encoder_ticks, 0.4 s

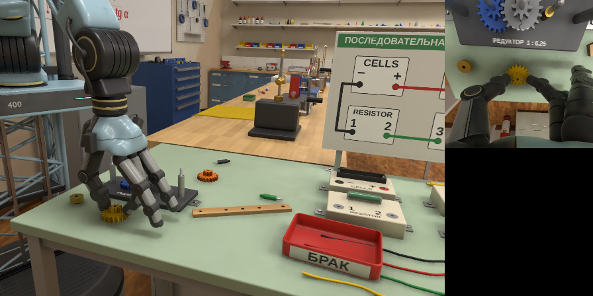R joints 19 40 17 105 -18 38 -14, 705 -72 852, -1 0 -100, 93 37 -1, 30, tips 0 -28 176, 30 109 170, 0 25 178, -30 106 170. Torso joints 475. Camera 1235 -385 1148, -62 73 -29, 76 65 3
2266,2503,2240,3246,1848,2479,1893,30,0,-28,176,30,109,170,0,25,178,-30,106,170,475

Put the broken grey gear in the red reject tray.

2253,2473,2226,3246,1883,2502,1959,40,0,-33,176,30,125,157,0,30,178,-30,125,157,475
